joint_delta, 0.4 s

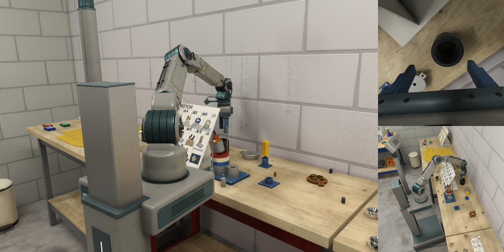R joints -33 52 -35 75 30 63 40, 664 141 133, -1 -1 -100, 71 71 -1, 95. Torso joints 579. Base. Camera -626 -652 500, 76 61 -22, 62 -79 -3

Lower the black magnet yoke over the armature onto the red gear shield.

R497525512487509482509500 B500500500
